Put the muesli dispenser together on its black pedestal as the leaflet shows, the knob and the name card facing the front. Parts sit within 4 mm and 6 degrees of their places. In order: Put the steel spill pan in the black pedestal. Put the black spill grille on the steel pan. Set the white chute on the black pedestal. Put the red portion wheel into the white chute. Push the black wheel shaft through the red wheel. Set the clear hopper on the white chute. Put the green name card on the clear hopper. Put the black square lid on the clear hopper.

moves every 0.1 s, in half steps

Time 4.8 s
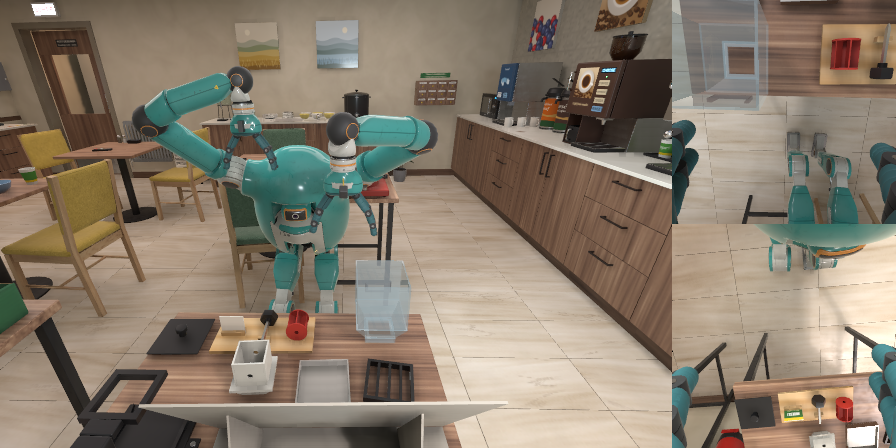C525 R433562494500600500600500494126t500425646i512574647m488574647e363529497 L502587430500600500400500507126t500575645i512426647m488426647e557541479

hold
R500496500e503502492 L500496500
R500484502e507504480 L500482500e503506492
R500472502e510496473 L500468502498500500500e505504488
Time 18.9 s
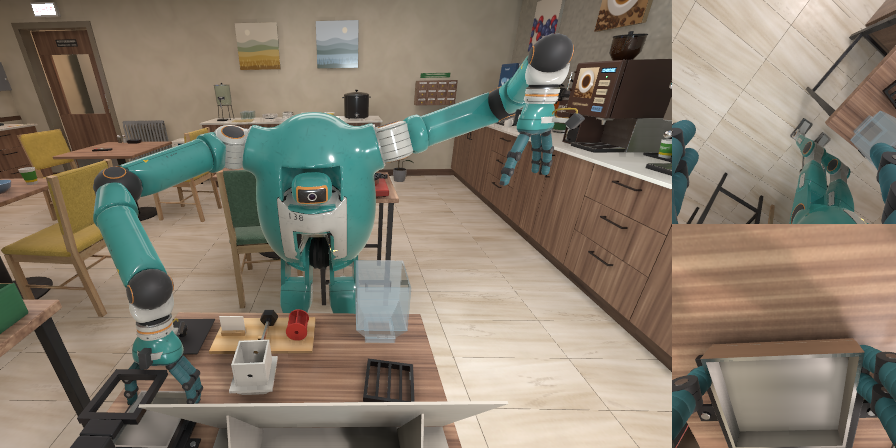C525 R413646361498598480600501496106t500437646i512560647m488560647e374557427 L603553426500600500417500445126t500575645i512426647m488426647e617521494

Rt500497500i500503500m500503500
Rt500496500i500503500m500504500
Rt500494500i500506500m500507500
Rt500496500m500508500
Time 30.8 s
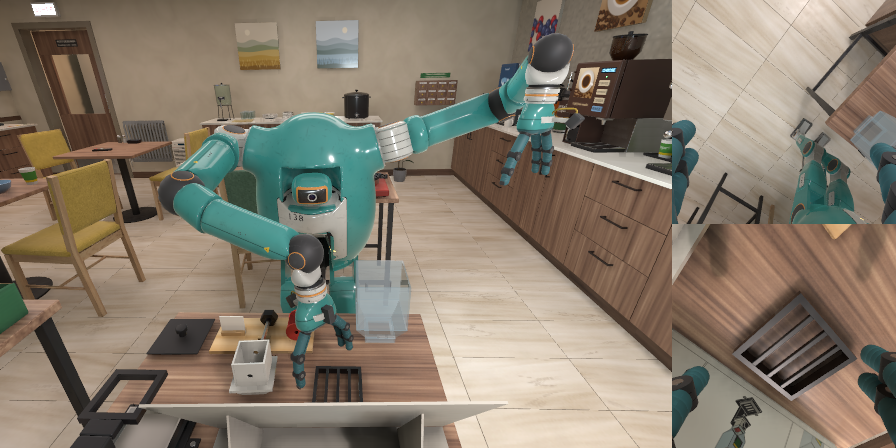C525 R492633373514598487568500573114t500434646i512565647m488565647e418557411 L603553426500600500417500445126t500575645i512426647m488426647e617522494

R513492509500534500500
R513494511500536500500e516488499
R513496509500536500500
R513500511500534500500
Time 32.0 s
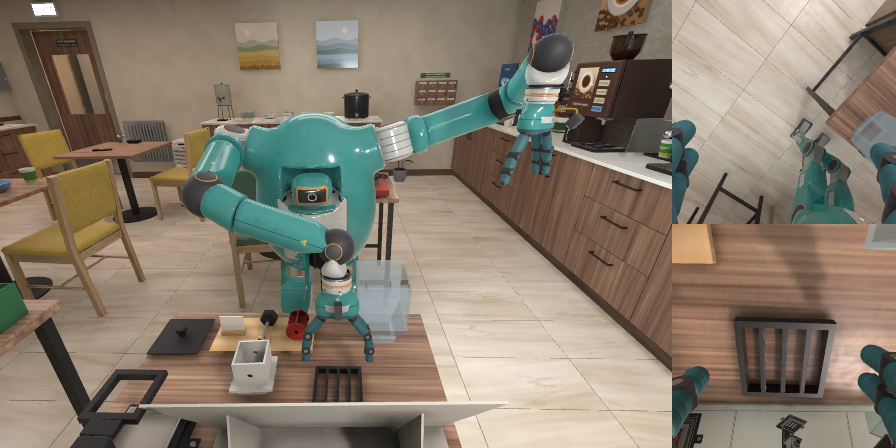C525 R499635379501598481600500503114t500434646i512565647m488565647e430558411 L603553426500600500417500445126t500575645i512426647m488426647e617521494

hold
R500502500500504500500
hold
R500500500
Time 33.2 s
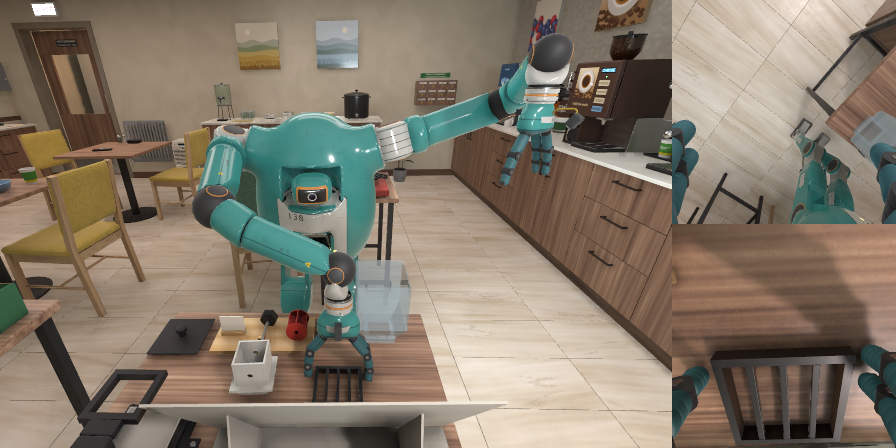C525 R499649380500598481600499498114t500434646i512565647m488565647e433565413 L603553426500600500417500445126t500575645i512426647m488426647e617521494

Rt500505500i500496500m500496500
Rt500506500i500489500m500489500
Rm500490500
Ri500494501m500496500
Rt500501500i500495501m500498500
Rt500502501i500494501m500496500
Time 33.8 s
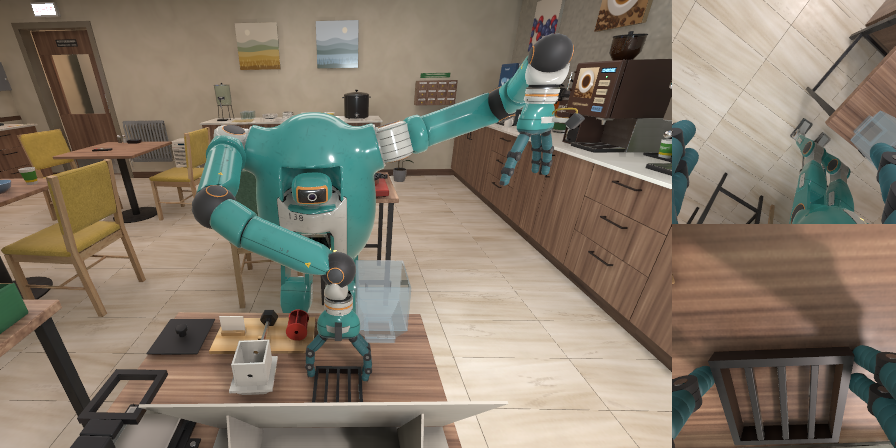C525 R500649380501598481600499498102t500439646i512559646m488557647e432566413 L603553426500600500417500445126t500575645i512426647m488426647e617521494

Rt500516502i500484501m500485501
Rt500530501i500474501m500476500
Rt500533499i500473500m500474499
Rt500531498m500473498
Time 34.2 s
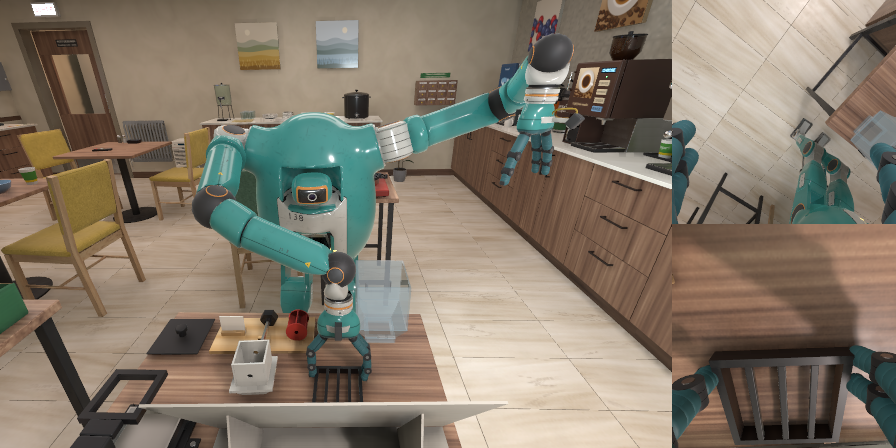C525 R500648380501598481600499498095t500442646i512555647m488554647e432566413 L603553426500600500417500445126t500575645i512426647m488426647e617521494

Rt500528499i500477500m500475499
Rt500524500i500479500m500478500
Rt500520500i500483500m500482500
R496498498t500514500i500487500m500486500
R494476496t500511500i500490500m500488500
R489450493t500509501i500492501m500490501
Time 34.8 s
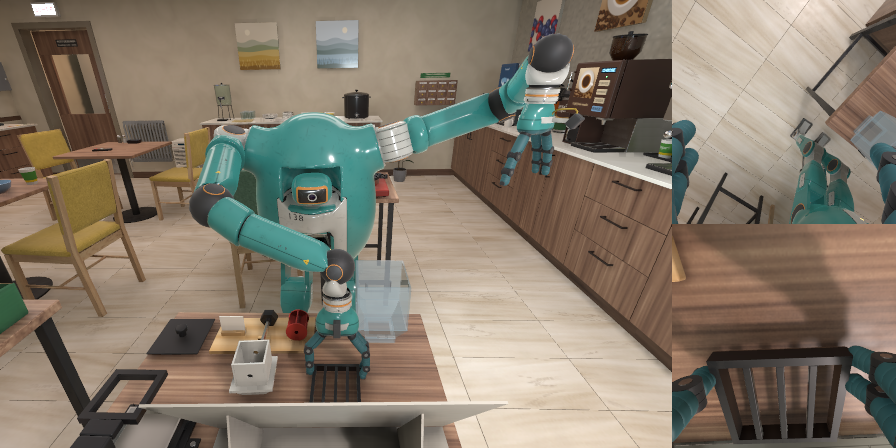C525 R499645379501598481600499498097t500440645i512554646m488554647e431564413 L603553425500600500417500445126t500575645i512426647m488426647e617521494

R477430490502500500500t500507501i500495500m500493500
R463420486504500500500t500505501i500497500m500495500
R449422489504500500500t500504501i500498500m500496500e445446492
R439428494504500500500
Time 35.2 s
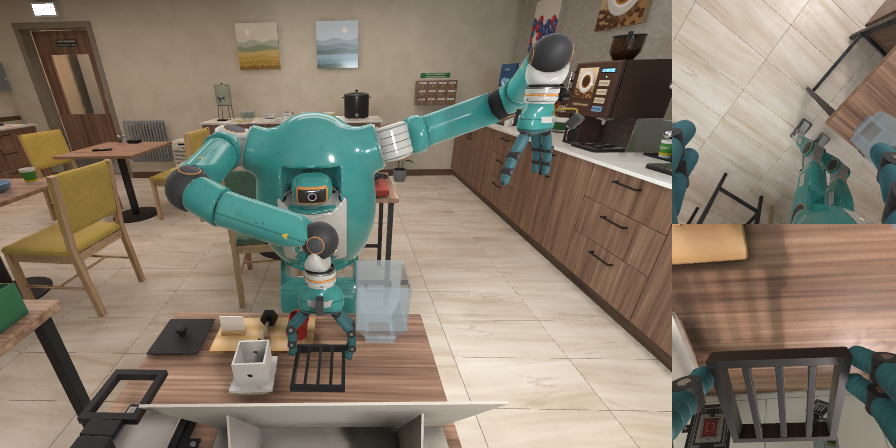C525 R489628377501599483600499498098t500439645i512554646m488554647e422554411 L603553426500600500417500445126t500575645i512426647m488426647e617521494

R432436499t500504501
R424444503504500502500
R418456508504498502500t500505501
R415466512504498500500t500506501
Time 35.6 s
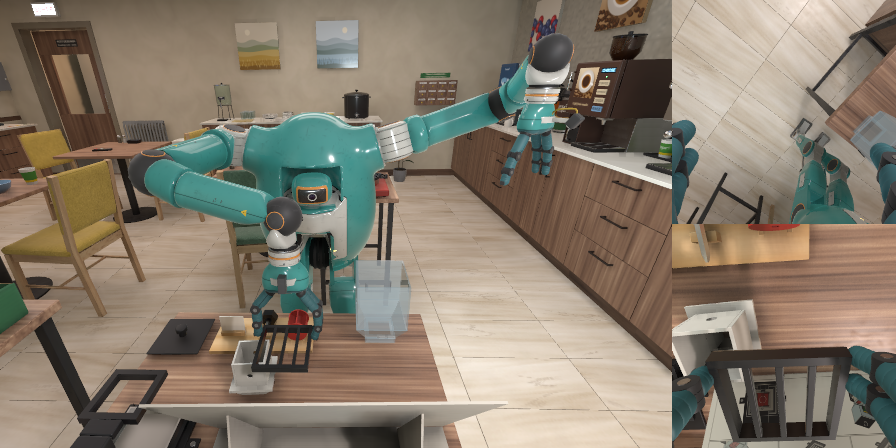C525 R472617378501599485600499499098t500439646i512554646m488554647e405546412 L603553426500600500417500445126t500575645i512426647m488426647e617521494

R411476514504500500500t500507501i500497501
R407486516506500502500t500509501i500495501m500493501e420480527
R405496518t500509501e422484533
R407504516504500500500t500510501i500493501m500492501e424492539
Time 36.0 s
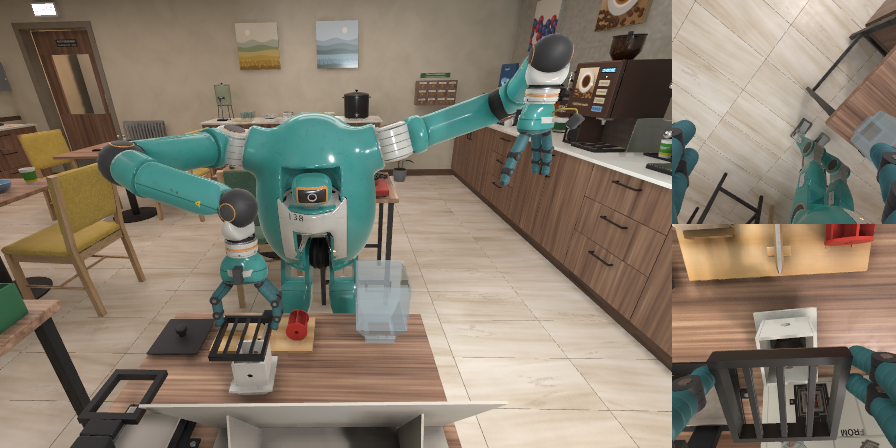C525 R451614382501599488600499500097t500440646i512555647m488554647e386542419 L603553426500600500417500445126t500575645i512426647m488426647e617522494

R407512512t500511500m500491500e429496541
R408522508504500502500t500512501i500492500m500490500
R412530496504500502500
R415534484504500500500t500510501
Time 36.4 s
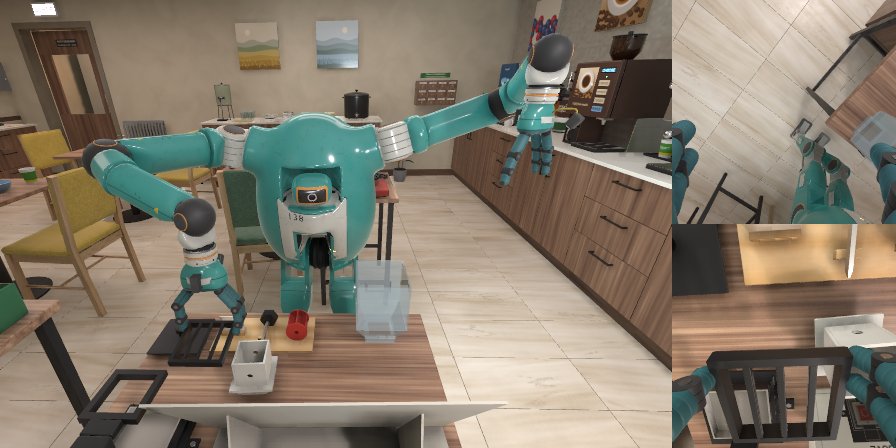C525 R431619382501600490600499500097t500440645i512554646m488554647e372543428 L603553426500600500417500445126t500575645i512426647m488426647e617522494

R424544469504500500500t500509501i500493500m500491500
R433548454504500502500t500508501i500495501m500493501
R444550444t500506501i500496501
R452550439502500500500t500505501m500495501
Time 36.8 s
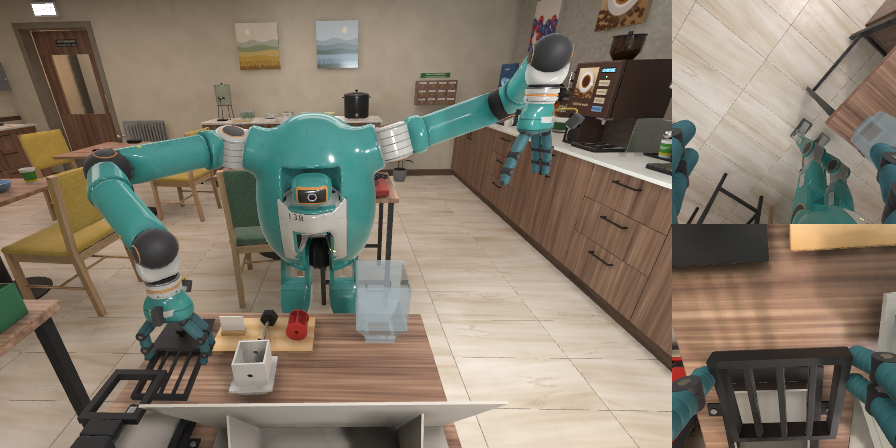C525 R417630371500600493600500500098t500440645i512555647m488554647e369548429 L603553426500600500417500445126t500575645i512426647m488426647e617522494

R462544444502500500500i500496500m500494500
R471534456t500509501i500495500m500493500
R484520475t500511501i500494500m500492500
Rt500509501m500493500
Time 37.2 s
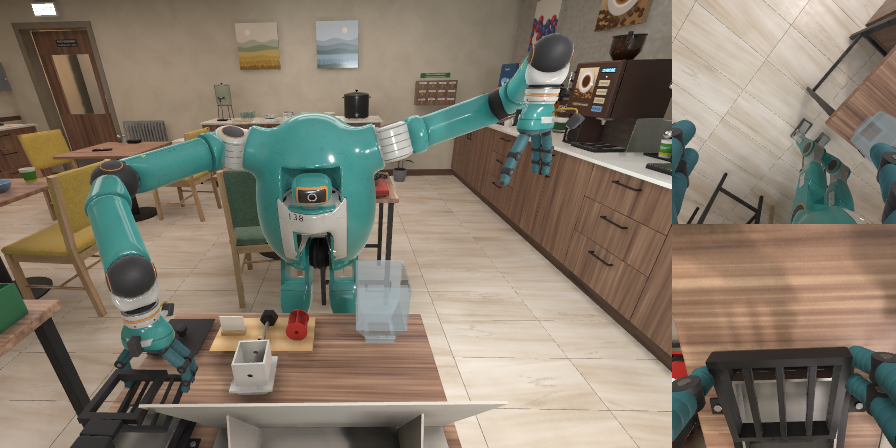C525 R412637363501600494600499500097t500440645i512554646m488554647e373554427 L603553425500600500417500445126t500575645i512426647m488426647e617522494

Rt500508501i500495500
Rt500507501m500494500
Rt500506501i500496501
R504506496502500500500t500505501
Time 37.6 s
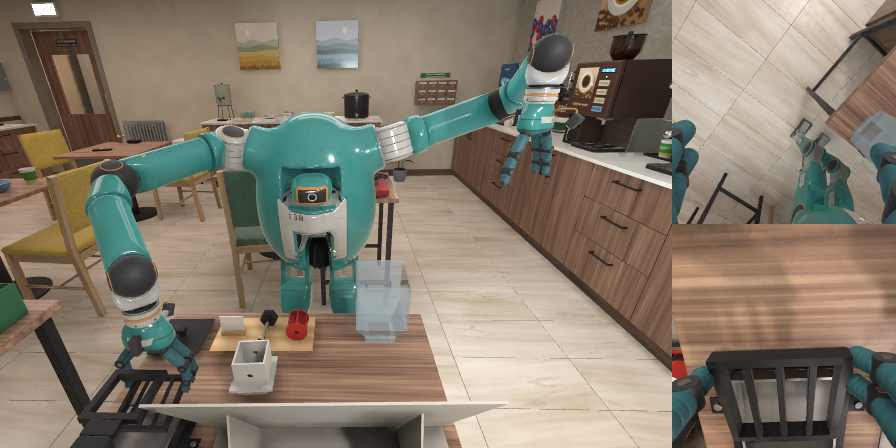C525 R412637363500600494600500500098t500439645i512555646m488554646e373554427 L603553426500600500417500445126t500575645i512426647m488426647e617522494

R505514492i500497501m500495501e517504489
R505518492502498500500m500495500
R501514492t500506501i500496500m500494500
R500512498t500509501i500495500m500493500
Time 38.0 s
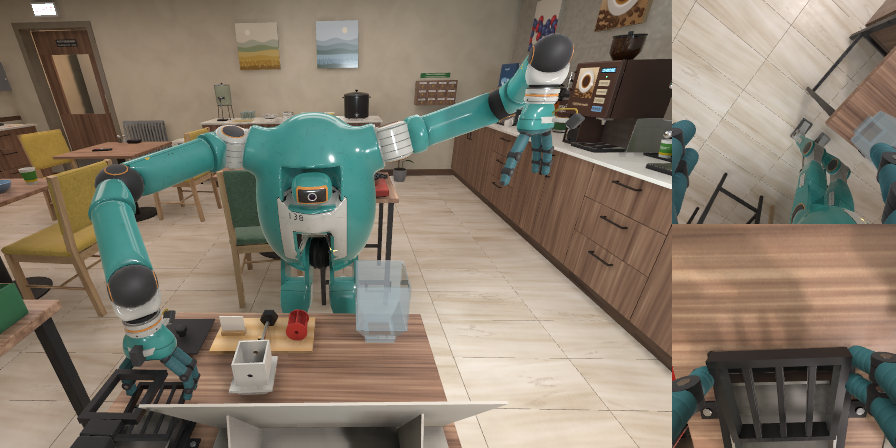C525 R413640362501600495600499501098t500439645i512554646m488554646e377556425 L603553425500600500417500445126t500575645i512426647m488426647e617521494

Rt500510501
Rt500508501
Rt500507501m500494501
Rt500505501i500497501m500496501
Rt500502500i500499500m500498500
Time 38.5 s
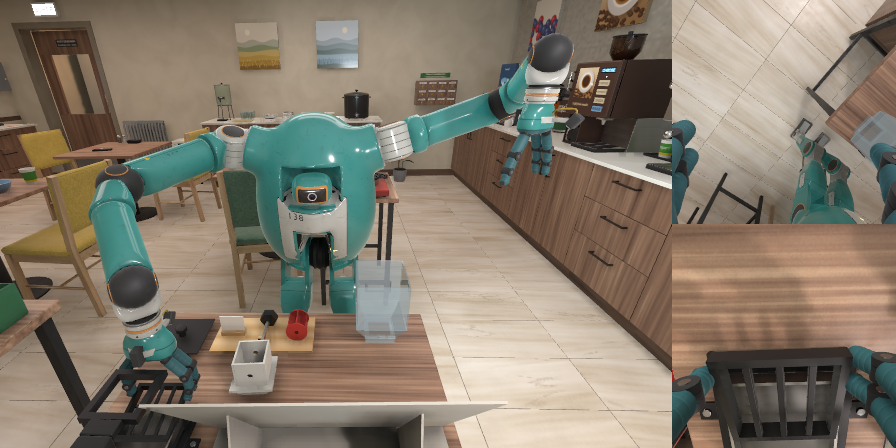C525 R413640362501600495600499501098t500439645i512554646m488554647e377556425 L603553426500600500417500445126t500575645i512426647m488426647e617521494

Rt500499500i500501500m500501500
Rt500498500i500502500m500502500
Rt500497500i500503500m500503500
Rt500496500i500504500m500504500
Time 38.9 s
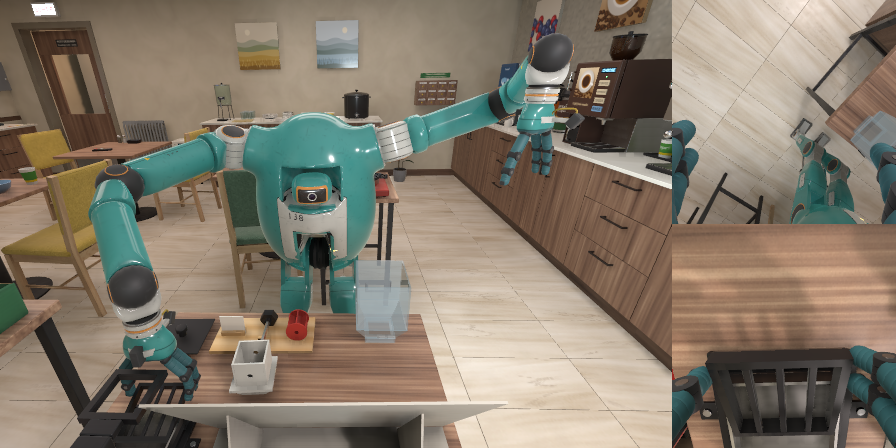C525 R413640362501600495600499501102t500437645i512556646m488556647e377556425 L603553426500600500417500445126t500575645i512426647m488426647e617521494

Rt500496500i500507500m500508500
Rt500499500
hold
hold
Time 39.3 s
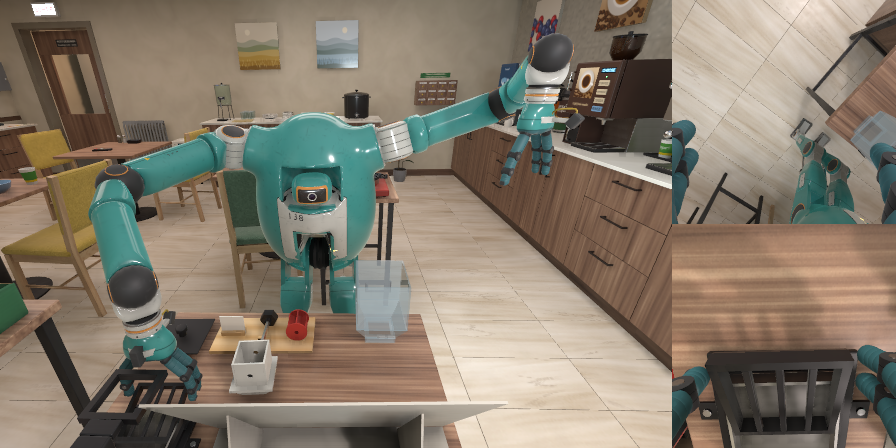C525 R413640362501600495600499501111t500435645i512563646m488563647e377556425 L603553426500600500417500445126t500575645i512426647m488426647e617521494

R500500504
R499500522498504500500
R501500540494506500500
R515500537492504501500
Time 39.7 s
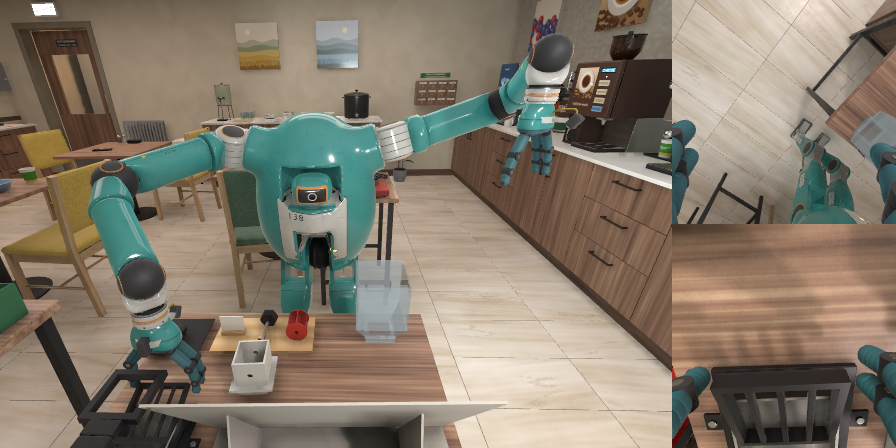C525 R413640367500600492600500498111t500435645i512563646m488564647e373555427 L603553426500600500417500445126t500575645i512426647m488426647e617521494

R532500522492502501500
R540502503492502501500
R537504487492500501500
R520504475492500501500
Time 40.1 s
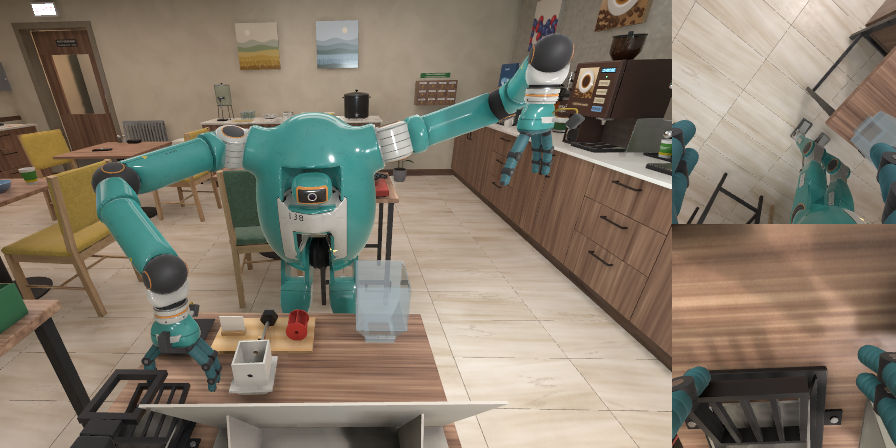C525 R421641367500599486600500497111t500435645i512563646m488564647e374555427 L603553425500600500417500445126t500575645i512426647m488426647e617521494

R506504468492500501500
R500504466492500501500
R500506468492500499500
R498504472492500499500
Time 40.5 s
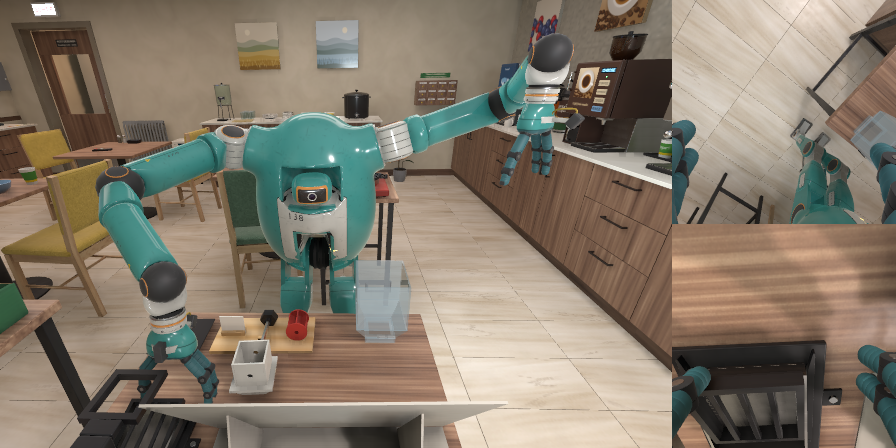C525 R421642360500598480600499497111t500435645i512563646m488564647e377557425 L603553426500600500417500445126t500575645i512426647m488426647e617521494

R499504478494498500500
R499502488
R500500496498500500500
hold
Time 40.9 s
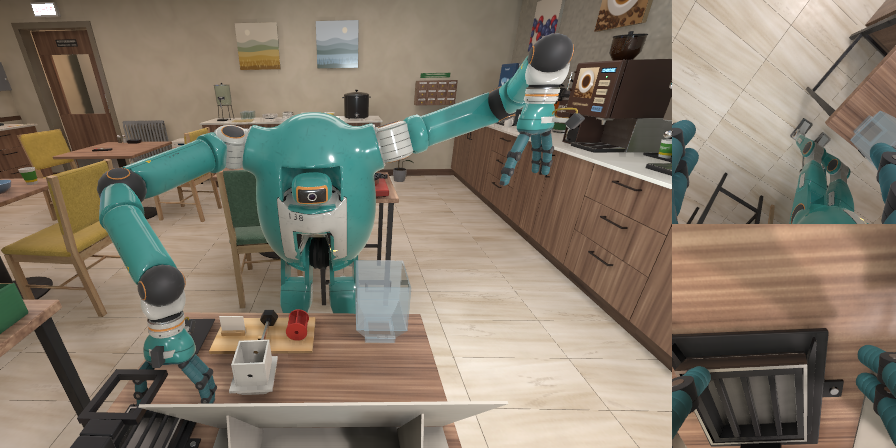C525 R421642357500598478600500497111t500435645i512563646m488564647e378558424 L603553426500600500417500445126t500575645i512426647m488426647e617521494

R500500500
R500496502t500507500i500495500m500496500e500490498
R503478514502500500500t500515500i500488500m500488500
R504454526504498502500i500488500
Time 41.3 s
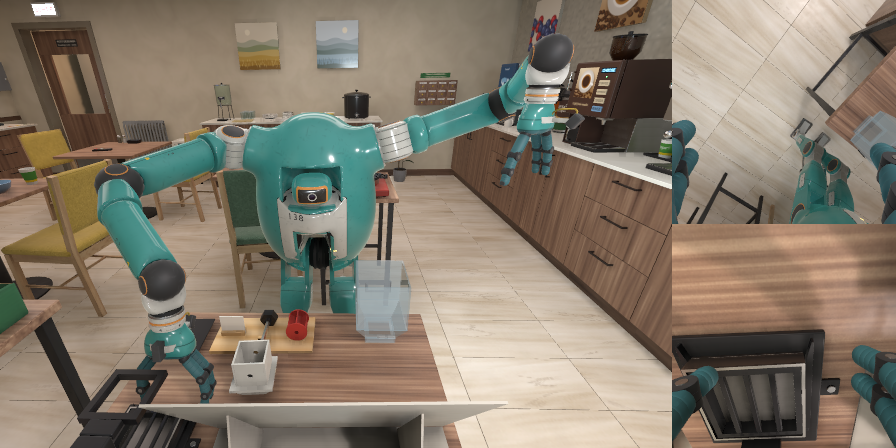C525 R422639359500598479600500498095t500444645i512556646m488557647e377556425 L603553425500600500417500445126t500575645i512426647m488426647e617521494

R510432529i500488500m500489500
R518420529502498500500i500495500m500495500
R530418526502496500500t500502500i500496500m500495500
R544426527502496500500t500495501i500497500m500497500
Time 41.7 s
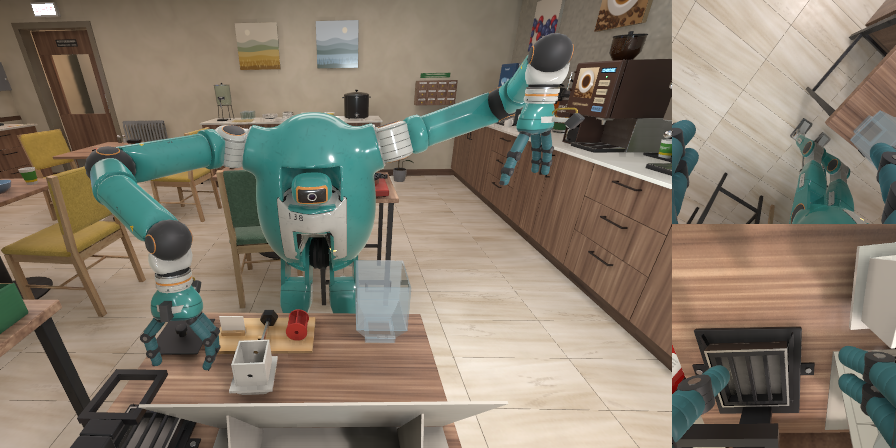C525 R427621366500598480600500500082t500450645i512548646m488549647e373546427 L603553426500600500417500445126t500575645i512426647m488426647e617521494

R564452528502496500500t500508501i500488500m500488500e521472485
R582476527502496500500t500503500i500499500m500498500e538484473
R590498524502496500500t500513500i500492500m500492500e550500469
R588508520500496500500t500499499i500505500m500504500
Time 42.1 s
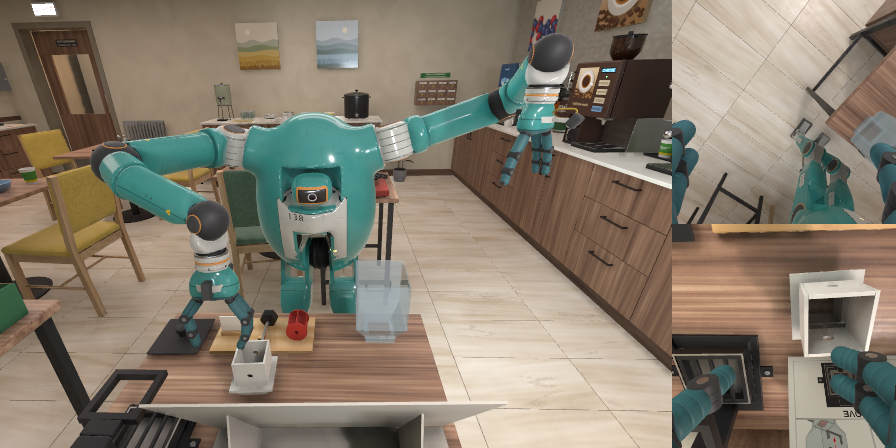C525 R444617372500598481600500503069t500456646i512542647m488542647e380543422 L603553426500600500417500445126t500575645i512426647m488426647e617521494

R577516517
R561516514500498500500
R533508508
R510502503
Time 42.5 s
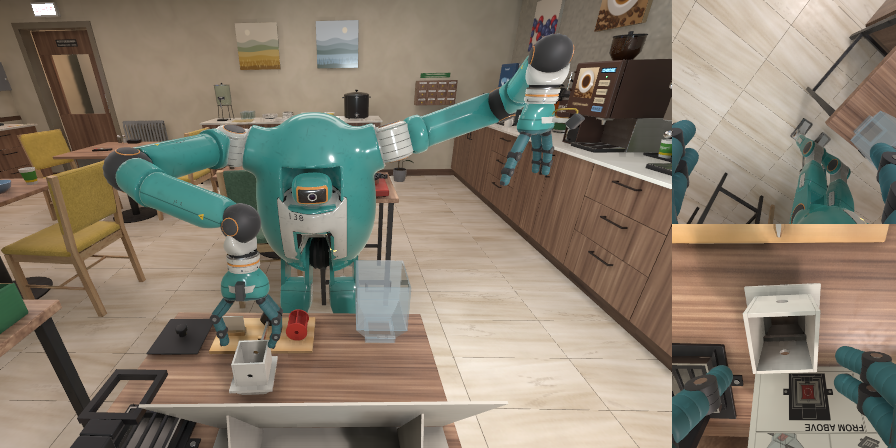C525 R455620374500598481600501505077t500452645i512547647m488546647e389545417 L603553425500600500417500445126t500575645i512426647m488426647e617521494

hold
hold
R498528504502500498500
R497552508
R496558506
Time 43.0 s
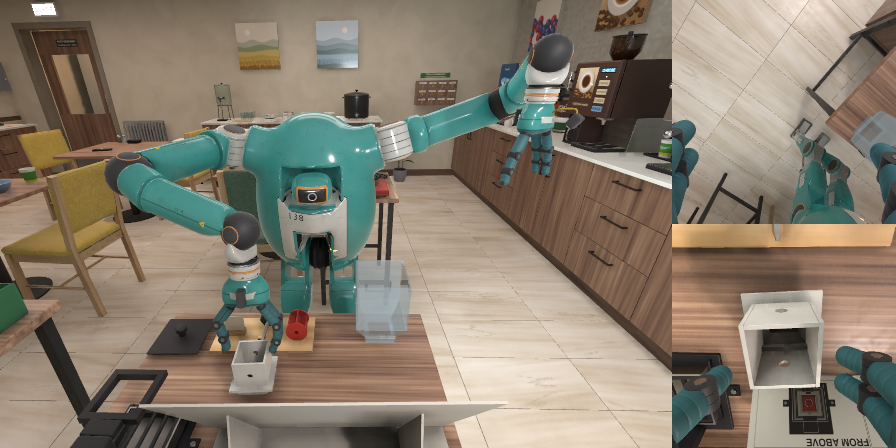C525 R455625375501598482600500504078t500452645i512547647m488547647e389549417 L603553426500600500417500445126t500575645i512426647m488426647e617521494

R500548502
R500528502
R500508500
hold
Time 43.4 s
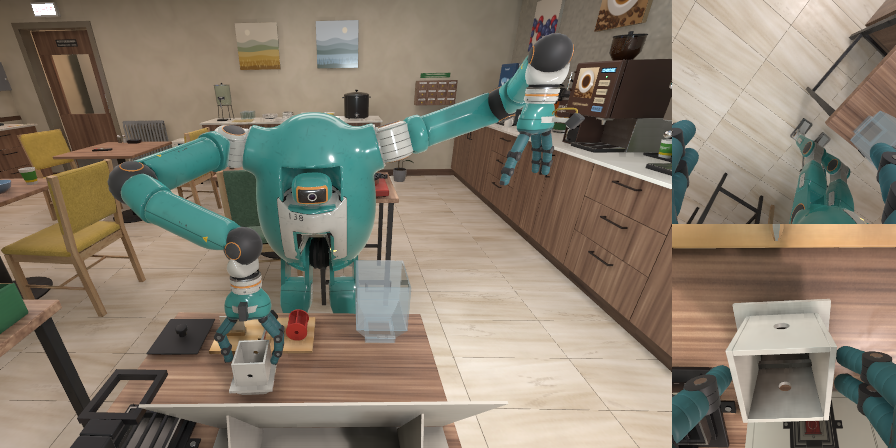C525 R455632375501598481600499504078t500452645i512547647m488547647e389553417 L603553426500600500417500445126t500575645i512426647m488426647e617521494

Rt500505500i500496500m500496500
Rt500512500i500489500m500489500
Rt500509500i500494500m500494500
Rt500502500i500498500m500498500
Rt500502500i500498500m500498500
Rt500515498i500488499m500488499
